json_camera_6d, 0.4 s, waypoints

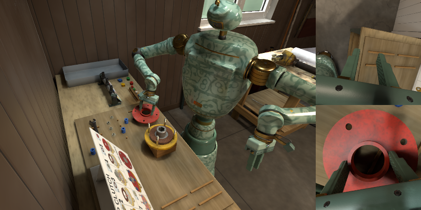R -75 39 1183, -21 87 45, -90 -35 26, 73. L 372 241 724, -15 94 31, -86 3 -50, 32. Base. Camera 832, 5 -79 -61
{"right": {"position": [-0.075, 0.039, 1.183], "rotation": [-0.383, 0.348, -0.856, -0.900, -0.348, 0.262], "gripper": 0.073}, "left": {"position": [0.372, 0.241, 0.724], "rotation": [0.480, 0.341, -0.808, -0.865, 0.030, -0.501], "gripper": 0.032}, "base": [0.000, 0.000, 0.000]}

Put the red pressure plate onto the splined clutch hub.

{"right": {"position": [-0.052, -0.004, 1.031], "rotation": [-0.453, 0.285, -0.845, -0.865, -0.370, 0.339], "gripper": 0.050}, "left": {"position": [0.373, 0.241, 0.724], "rotation": [0.480, 0.342, -0.808, -0.864, 0.029, -0.502], "gripper": 0.032}, "base": [0.000, 0.000, 0.000]}
